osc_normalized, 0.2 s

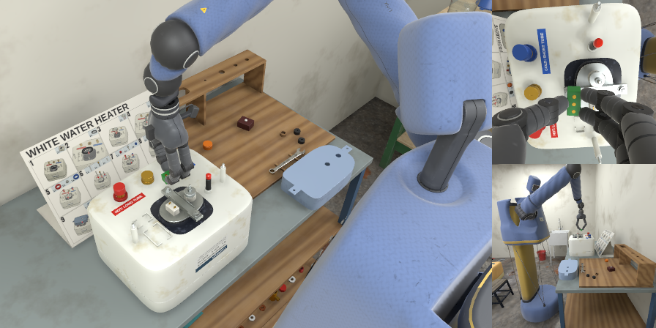R 591 87 306, 0 -1 -100, -100 6 0, 14, tips 0 -19 176, 15 18 178, -15 18 178. Base. Camera -84 528 1113, 50 -52 -70, -67 -74 7

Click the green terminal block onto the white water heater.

[-0.048, 0.267, -0.092, 0.000, 0.000, 0.061, 1.00, 0.000, 0.000, 0.000, 0.000, 0.000, 0.000, 0.000, 0.000, 0.000, 0.000, 0.000, 0.000]
